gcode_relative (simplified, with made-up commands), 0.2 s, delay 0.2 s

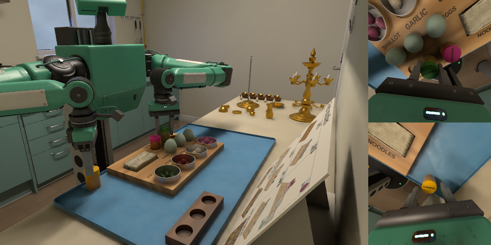R 369 -380 74, 1 0 -100, 70 -71 0, 57. L 391 -51 68, 0 0 -100, -71 -71 0, 40. Camera 909 -772 401, -49 81 -32, 86 51 -1

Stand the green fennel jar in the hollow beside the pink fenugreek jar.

T1 G91 G1 X0.1 Y-0.5 Z-9.5
T2 G91 G1 X0.3 Y-0.4 Z-7.6 A0.0 B0.0 C0.0 S35.4
